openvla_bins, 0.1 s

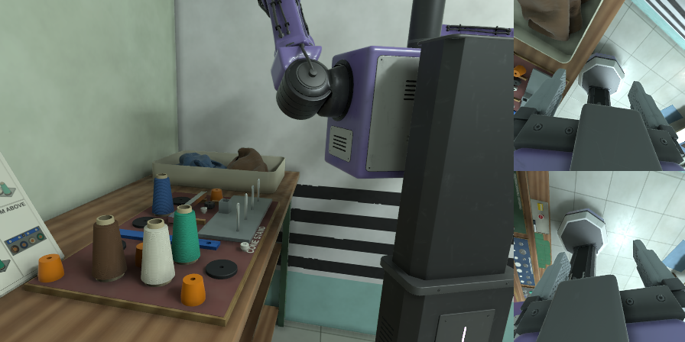R 512 -207 1039, -3 97 23, 98 -1 19, 94. L 146 -226 1150, -3 97 23, 98 -2 18, 94. Base. Camera 341, 3 -97 -23

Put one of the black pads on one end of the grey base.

128 128 128 128 128 128 255 128 128 128 128 128 128 255 133 128 128
